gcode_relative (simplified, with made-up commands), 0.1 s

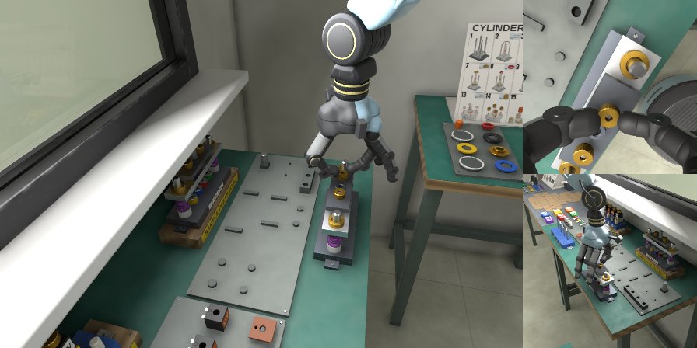R 727 -73 119, 0 0 -100, -82 -57 0, 15, tips 0 -21 158, 30 95 176, 0 17 160, -30 95 176. Camera 611 511 561, 37 -71 -60, -90 -42 -7

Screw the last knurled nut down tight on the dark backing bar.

G91 G1 X0.4 Y-0.6 Z0.0 A0.0 B-0.1 C11.0 S17.4
